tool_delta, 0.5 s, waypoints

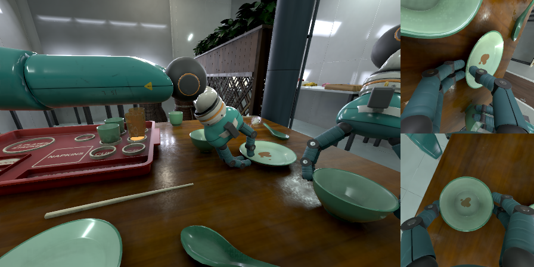R 229 160 192, -38 87 -32, -64 0 76, 88, tips 0 -56 146, 12 50 147, -12 47 147. L 114 185 335, 59 76 27, 69 -65 32, 7, tips 0 12 145, 12 -13 146, -12 -11 147. Base. Head 0 21. Camera 957, 0 35 94, 100 0 0

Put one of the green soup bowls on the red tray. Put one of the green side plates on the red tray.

R536521489506500489478t500535496i500469496m500471496 L500500501500500500493t500497500i500506500m500505499 B500500500 E500500
